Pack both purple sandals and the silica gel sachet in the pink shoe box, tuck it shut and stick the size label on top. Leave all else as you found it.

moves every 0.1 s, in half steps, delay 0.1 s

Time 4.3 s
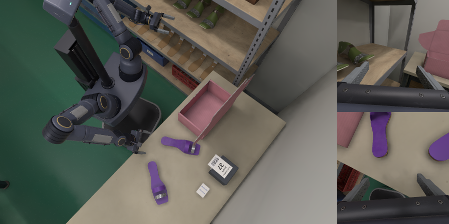C569 R463823327552585507478521405110e387711309 L497779506595507471471498404110e397713504

R571496536480494502500e556544458
R570488538481496497500e562544463
R567482538482500493500e561542470
R563476540485502490500e560542478
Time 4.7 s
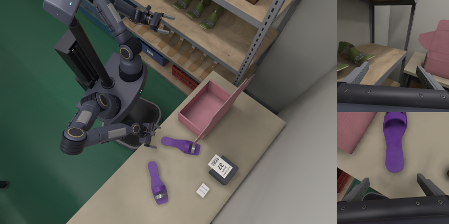C569 R478822335553585496482507402110e400721302 L497779506595507471471498404110e397713504

R556472539489502488500e556536487
R552470538490502487500e554534488
R543472533492504488500e550532493
R535472530495504488500e543526499
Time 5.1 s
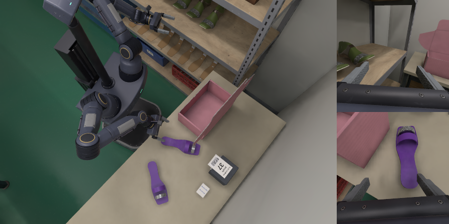C569 R489816343560579488480501402110e412728299 L497779506595507471471498404110e397713504

R528476526496504489500e534522500
R519482521496504492500e528518500
R513486516498502493500e521512500
R508490509e513506500
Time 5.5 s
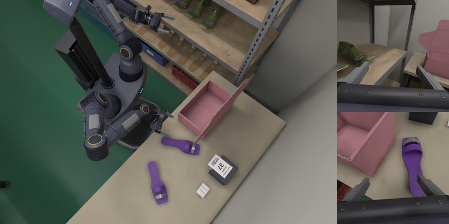C569 R494811348565575485477500403110e418731299 L497779506595507471471498404110e397713504

Re504504501
hold
hold
hold
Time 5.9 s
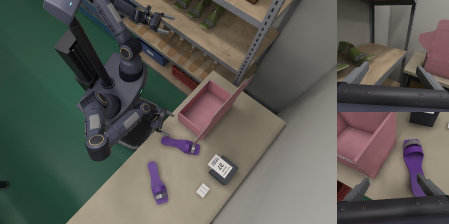C569 R495811348565574485477500403110e419732299 L497779506595507471471498404110e397713504

R499504489500500500466
R499508476
R500514453
R501522436
